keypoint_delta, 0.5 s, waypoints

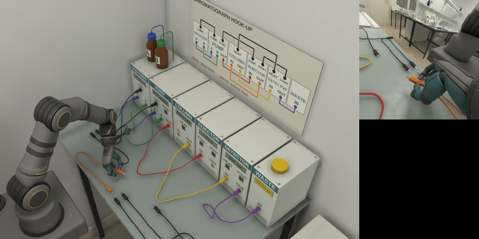R -248 1119 900, 42 89 -19, -44 2 -90, 3, tips 14 28 90, 15 49 91, 6 38 54. Base. Camera 1163, -1 68 73, 100 1 0

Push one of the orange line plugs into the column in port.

R572485545497496578520499582t502509496i502491495m500500499 B500500500
